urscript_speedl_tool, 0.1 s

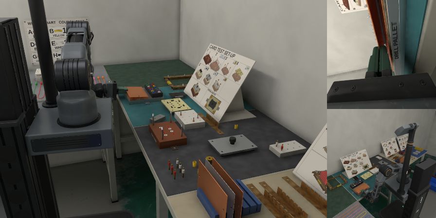R -208 517 1440, 95 10 31, -10 99 -2, 0. Base. Camera 557, 0 40 92, 100 1 0

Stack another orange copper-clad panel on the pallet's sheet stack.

speedl(in_tool([0.004, 0.001, 0.003, 0.00, 0.00, 0.00]), a=5)
rq_move(255)
set_base([0.000, 0.000, 0.00])
